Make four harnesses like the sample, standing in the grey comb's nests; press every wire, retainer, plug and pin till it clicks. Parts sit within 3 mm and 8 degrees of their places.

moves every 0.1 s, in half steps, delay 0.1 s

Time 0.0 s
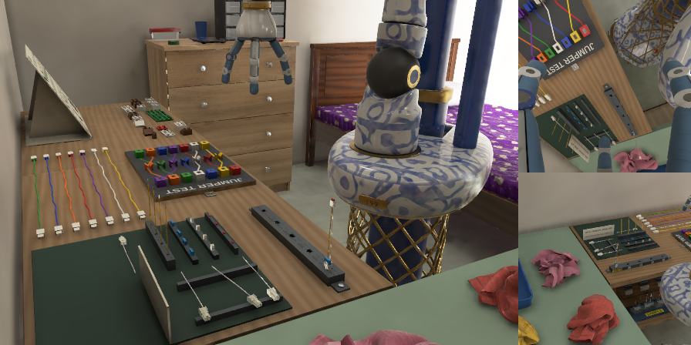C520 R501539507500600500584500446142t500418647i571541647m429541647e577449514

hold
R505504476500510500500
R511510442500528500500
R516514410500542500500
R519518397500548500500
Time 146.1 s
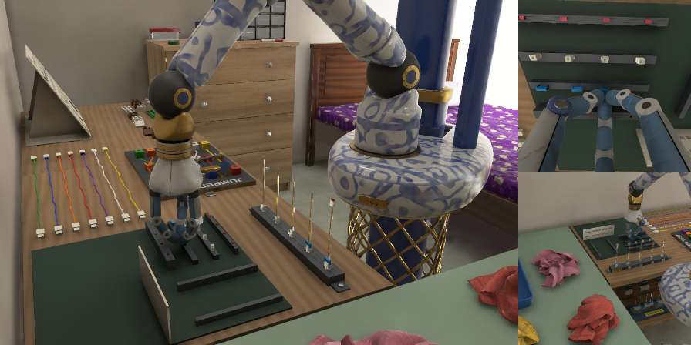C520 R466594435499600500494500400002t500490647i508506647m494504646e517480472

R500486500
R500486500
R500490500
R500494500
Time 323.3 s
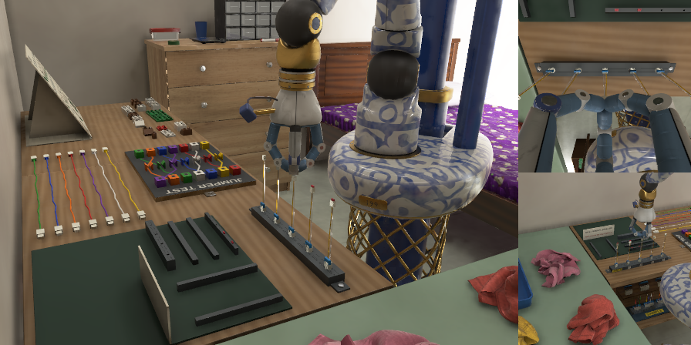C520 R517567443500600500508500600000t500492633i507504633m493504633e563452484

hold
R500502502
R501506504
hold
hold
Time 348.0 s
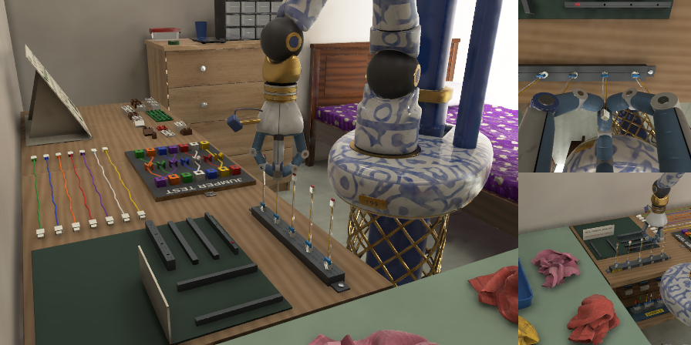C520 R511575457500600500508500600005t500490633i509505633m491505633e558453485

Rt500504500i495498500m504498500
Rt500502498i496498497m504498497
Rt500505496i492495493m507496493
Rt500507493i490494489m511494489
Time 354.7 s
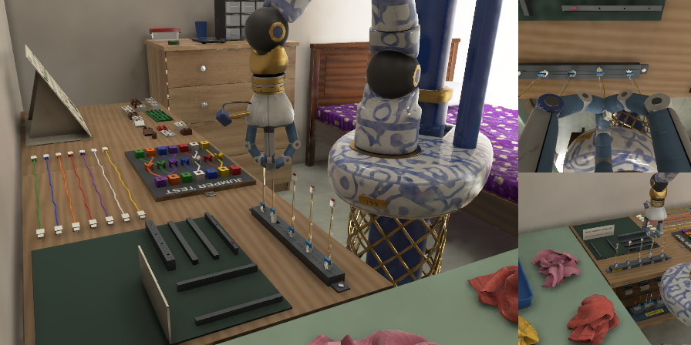C520 R508571457505600505508495600000t500494632i506503633m492502633e557453484

R506498499503500503500m510497494
R506500499503500503500
R506500499505500503500
R506500499505500503500
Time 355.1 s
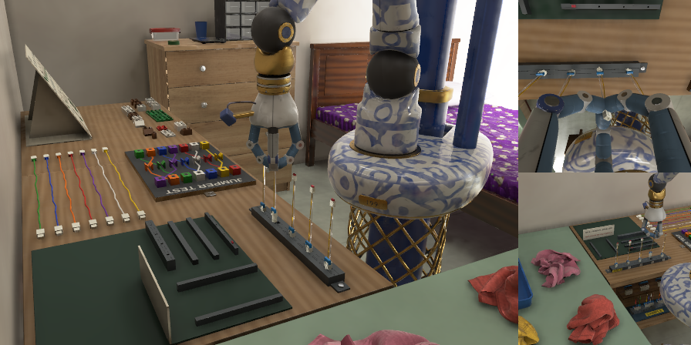C520 R509571457503600507508493599000t500494632i506503633m492502633e558453484

R506500499505500503500m509497494
R506498501505500503500
R504500499
R504500499502500501500
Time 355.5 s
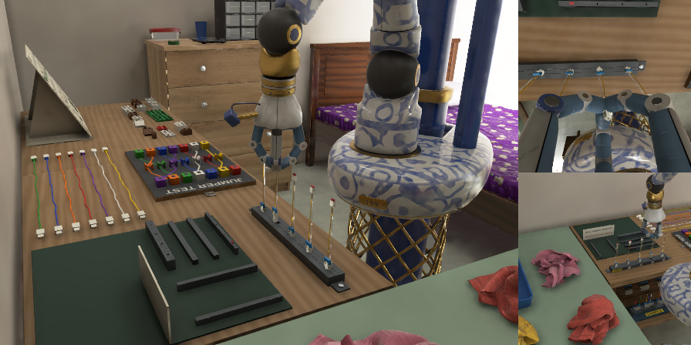C520 R511571457501599511508489599000t500494632i506503633m492502633e559453484

hold
hold
hold
R498500500500500498500
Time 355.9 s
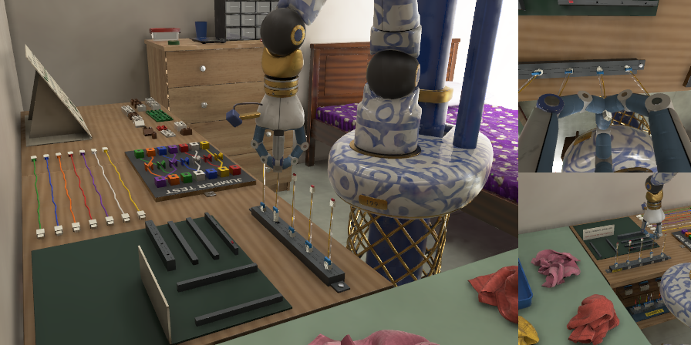C520 R511571457500599512508488599000t500494632i506503633m492502633e559453483

R498500500501502498500
R500500500501502498500
R500502500501502498500
hold
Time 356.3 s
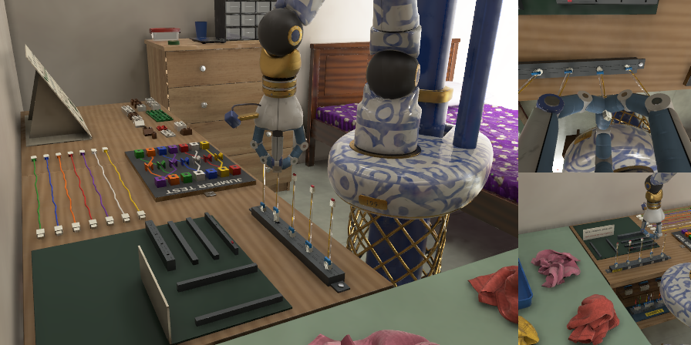C520 R511571457502599513509487599000t500494632i506503633m492502633e559453483

R498500499500502498500
R500500498500502498500
R500502500501502498500
hold
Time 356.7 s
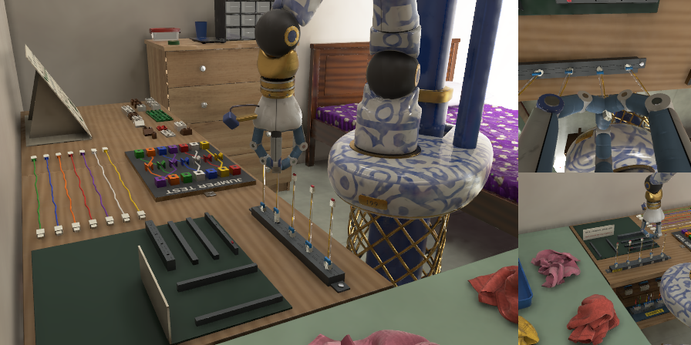C520 R511571457503599513510487599000t500494632i506503633m492502633e558454482

hold
hold
R500500500
R500504500
R500506500
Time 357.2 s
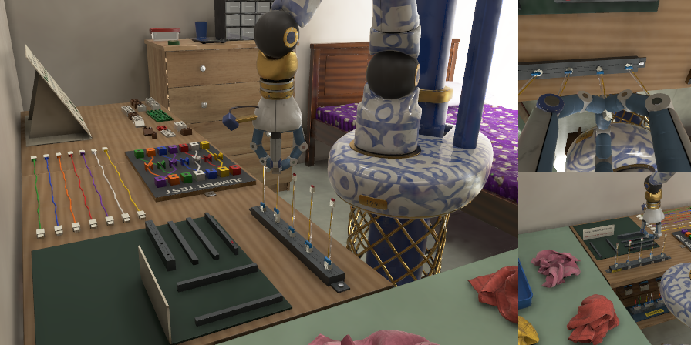C520 R511571457504599513511486598000t500494632i506503633m492502633e558454481

R500508500
R500508500
R500508500
R500506500
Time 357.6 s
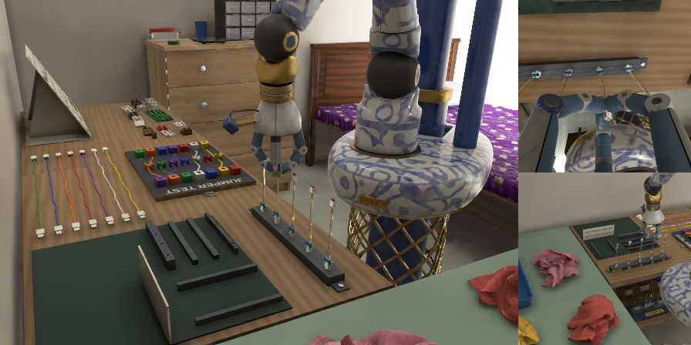C520 R511573457504599513511486598000t500494632i506503633m492502633e557454480

R500506500
R500506500
hold
hold
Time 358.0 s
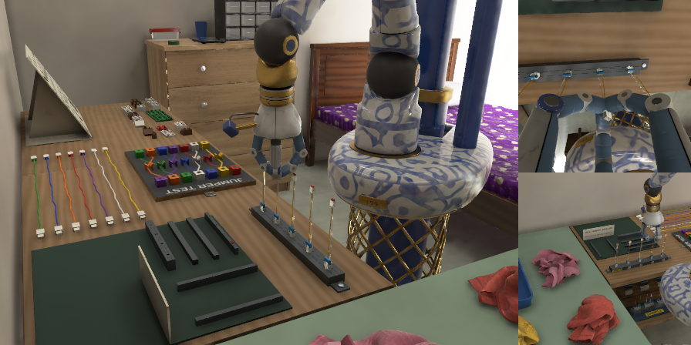C520 R511574457504599513511486598000t500495632i506503632m492502633e556455479

Rt500504497
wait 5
Rt500502498i496498497m505498497
Rt500501500i499500500m501500500
Rt500499500i501500500m499500500
Rt500498500i502501500m499501500
Rt500497500i502501500m498501500
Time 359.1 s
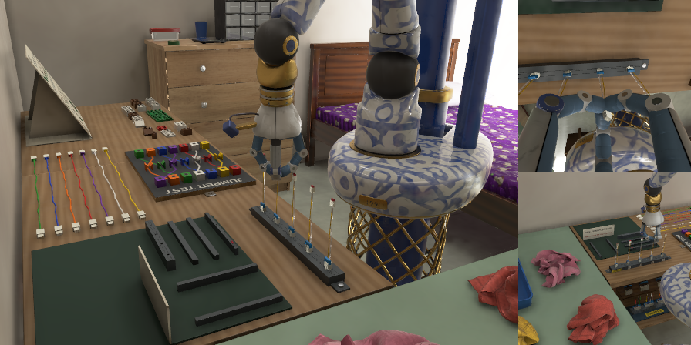C520 R511574457504599513511486599000t500494632i507503633m491503633e556455479

Rt500497500i502502500m498502500
Rt500496500i504502500m496502500
Ri503502500m498502500
Rt500497500m500501499
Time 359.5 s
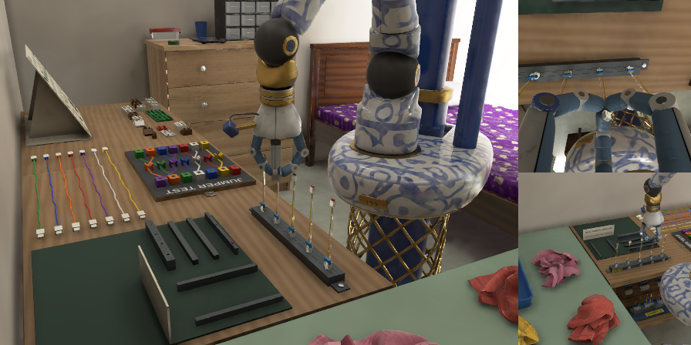C520 R511575457504599513511486599007t500490632i510505633m488505633e556455479

Rm501501499
hold
hold
hold
hold
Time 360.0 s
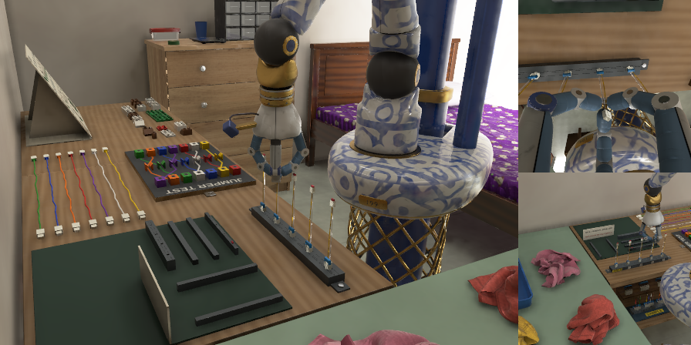C520 R511575457504599513511486599009t500488632i511506633m489506632e556455479

R500500500498502500500
R500500500498506500500
R500500500498506500500
R500500500499506502500
R500500500499506502500
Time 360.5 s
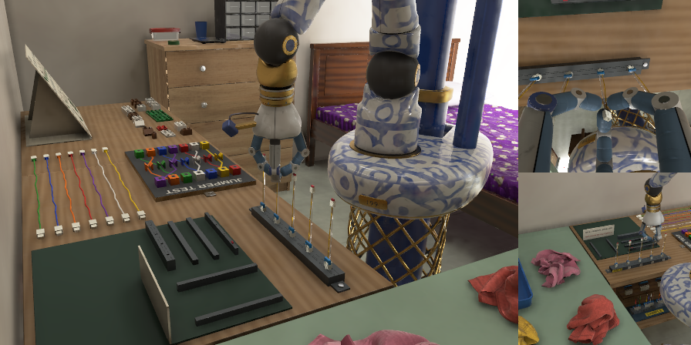C520 R511575456504599512514488598009t500488632i511506633m489506632e556455480

R500500502498506500500
R500500502498506500500
R500500502496506501500
R500500500496506501500
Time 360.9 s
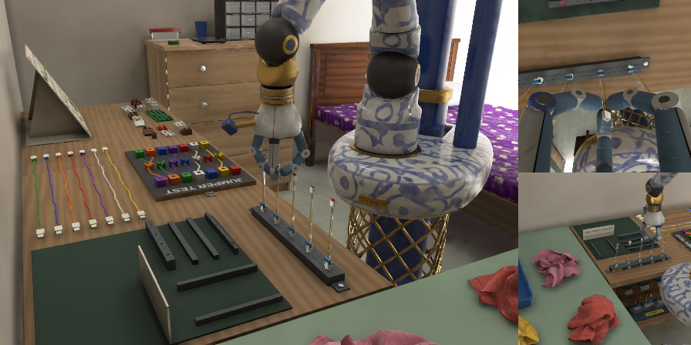C520 R511575457503599510519489598009t500488632i511506633m489506632e557454480

R500500500498506500500
R500500500498506500500
R500500500499504502500
R500500500499504502500
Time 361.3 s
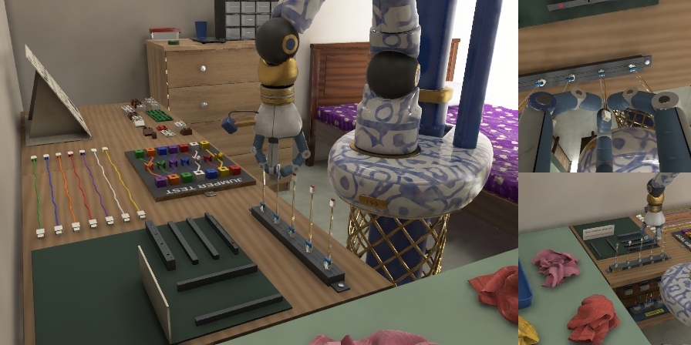C520 R511575457503600508523491597009t500488632i511506633m489506632e557454481

R500500500498506500500
R500500502498506500500
R500500502498506500500
R502500500496506501500
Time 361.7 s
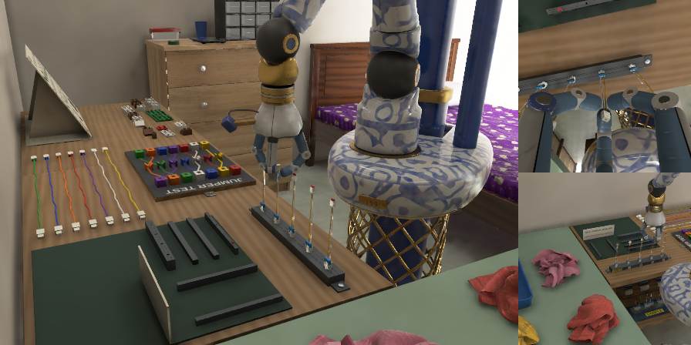C520 R511575457502600507527493596009t500488632i511506633m489506632e557454482

R500500500496506501500
R500500500498506500500
R500500500498506500500
R500500500499506502500
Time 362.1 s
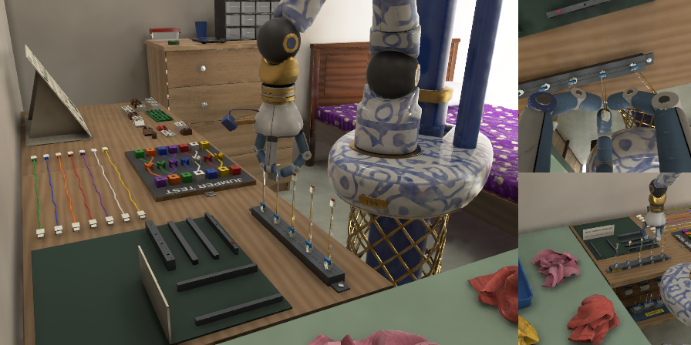C520 R511575457502600505531495595009t500488632i511506633m489506632e557454482

R500500502499506502500
R500500502498506500500
R500500500498506500500
R500500500498506500500
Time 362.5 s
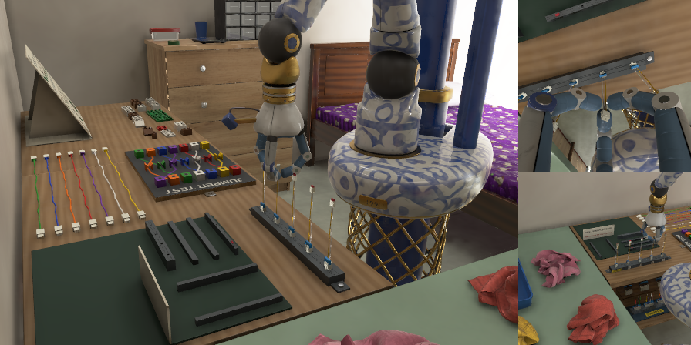C520 R511575457501600503535496594009t500488632i511506633m489506632e558453483

R500500500496506501500
R500500502496506501500
R500500502498506500500
R500500500499504502500
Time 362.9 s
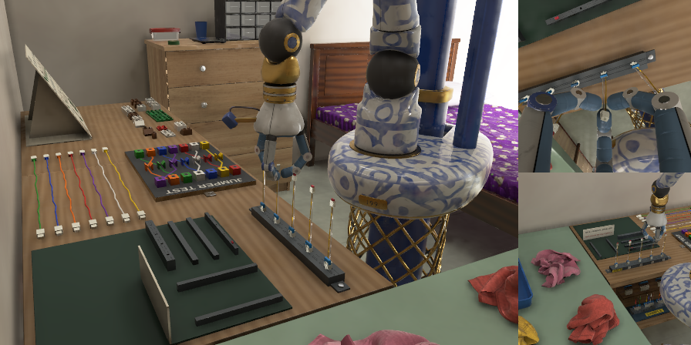C520 R511575457501600501539499592009t500488632i511506633m489506632e558453484

R500500500499504502500
R500498500498504500500
hold
R500500500
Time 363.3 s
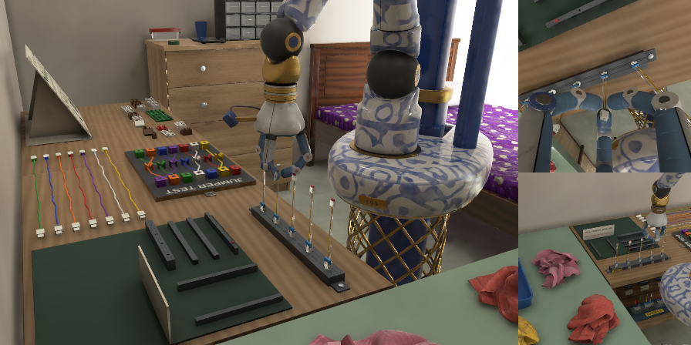C520 R511575457500600500542500591009t500488632i511506633m489506632e559453484

hold
Rt500503500i497499499m502499500
Rt500505500i495498499m504498500
Ri495498500m504498500
Rt500505500i496498500m504498500
Rt500505500i496498500m504498500
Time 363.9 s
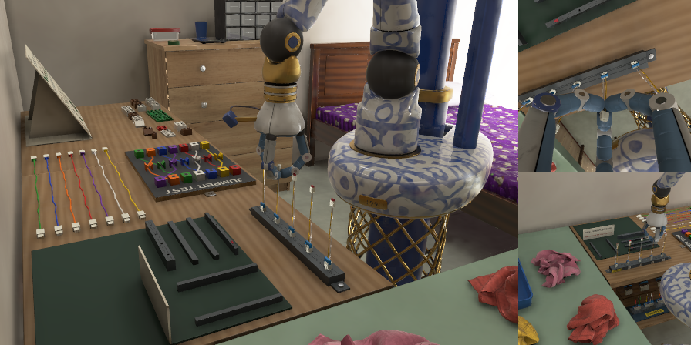C520 R511575457500600500542500591002t500491632i508504632m492504633e558453484

Rt500501499i498498498m503499498
Rt500504496i494496494m506496494
Rt500506493i490493490m510494490
Rt500507494
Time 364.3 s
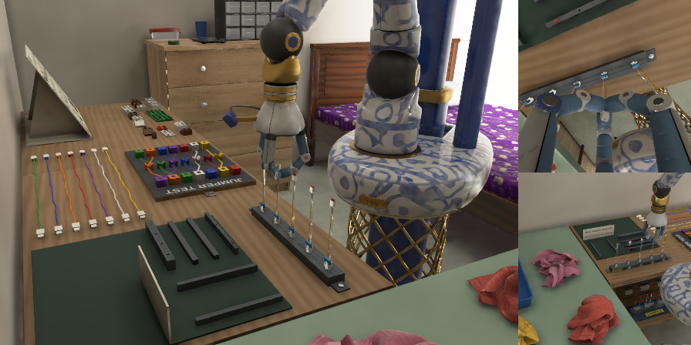C520 R511575457500600500542500591000t500493633i506504633m493503632e558453485

Rt500508495m510495493
Ri491494493
Rt500509494i489493491m511494492
R498500500500500498500t500510492i486491488m514493489
R494500501499500494500t500511492m514492488
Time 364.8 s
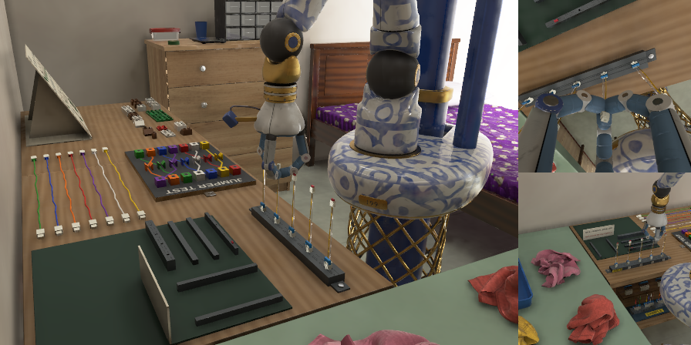C520 R511575457500600500542500591000t500494632i505504632m494503631e558453484

R492500500500500492500i486491487
R492500500500500492500m515492488
R494500499499500494500
R492500502499500494500
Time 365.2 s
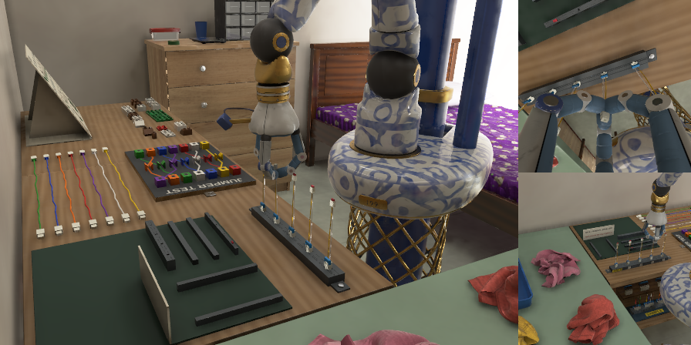C520 R510575457506600500542498591000t500494632i505504632m494503632e556454483

R492500502499500494500
R491500504497500495500
R491500504495500497500
R491500504495500497500
